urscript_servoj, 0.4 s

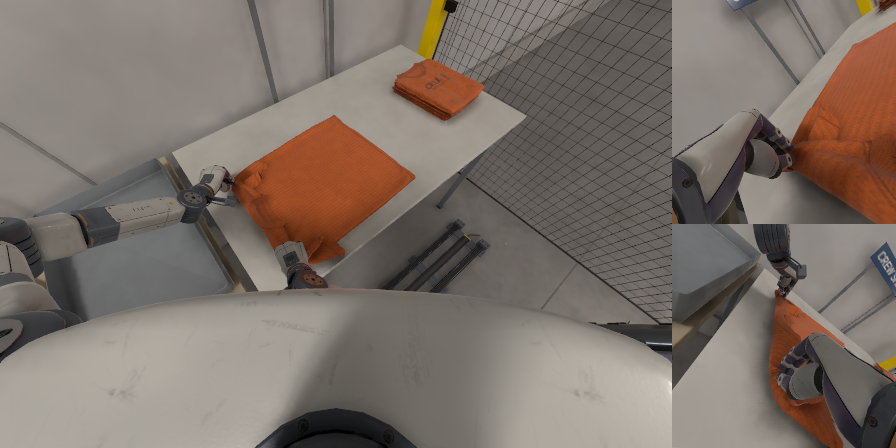R joints 4 6 -72 106 -31 -65 49, 319 143 865, 22 11 -97, 85 46 25, 0, tips 16 45 121, 18 59 126, 3 56 125, -12 51 122, -28 53 109. L joints 52 60 -97 84 -38 -29 127, 610 379 864, 44 -1 -90, -90 2 -44, 0, tips 14 -36 124, 22 -51 126, 2 -50 126, -12 -48 122, -28 -49 109. Torso joints 822. Base. Head 0 63. Camera 113 0 1513, 45 0 -89, 0 -100 0
servoj([0.0706, 0.1113, -1.2549, 1.8581, -0.5464, -1.1420, 0.8584]) # right
rq_move(255) # right
set_thumb([0.016, 0.045, 0.121]) # right
set_index([0.018, 0.059, 0.126]) # right
set_middle([0.003, 0.056, 0.125]) # right
set_ring([-0.012, 0.051, 0.122]) # right
set_little([-0.028, 0.053, 0.109]) # right
servoj([0.9160, 1.0439, -1.6973, 1.4621, -0.6582, -0.5039, 2.2205]) # left
rq_move(255) # left
set_thumb([0.014, -0.036, 0.124]) # left
set_index([0.022, -0.051, 0.126]) # left
set_middle([0.002, -0.050, 0.126]) # left
set_ring([-0.012, -0.048, 0.122]) # left
set_little([-0.028, -0.049, 0.109]) # left
set_torso([0.822])
set_base([0.000, 0.000, 0.0000])
set_head([0.0014, 1.1005])

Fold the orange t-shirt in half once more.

servoj([0.0484, 0.0934, -1.2618, 1.8109, -0.5933, -1.1149, 0.9005]) # right
set_thumb([0.019, 0.070, 0.108]) # right
set_index([0.020, 0.038, 0.117]) # right
set_middle([0.004, 0.047, 0.121]) # right
servoj([0.8894, 1.0399, -1.6877, 1.4334, -0.6885, -0.4896, 2.2424]) # left
set_thumb([0.019, -0.072, 0.106]) # left
set_index([0.018, -0.028, 0.115]) # left
set_middle([0.005, -0.039, 0.119]) # left
set_ring([-0.012, -0.047, 0.121]) # left
set_base([0.000, 0.000, 0.0001])
set_head([-0.0003, 1.0980])
